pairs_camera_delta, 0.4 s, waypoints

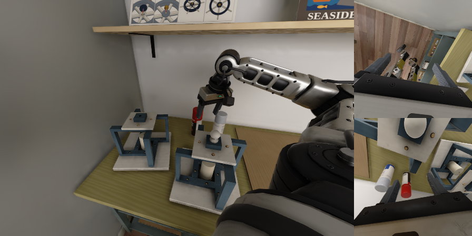R 127 -19 496, -10 68 73, -93 19 -31, 72. L -350 264 118, 0 84 54, 17 -54 83, 110. Base. Head -40 33. Camera 1363, 0 -84 -55

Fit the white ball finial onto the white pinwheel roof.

R: position x=+100 y=+25 z=-15 rotation rx=-4.4 ry=-4.2 rz=-5.2 | L: position x=+0 y=+0 z=+0 | base forward=+0 left=+0 turn_left=+0.0
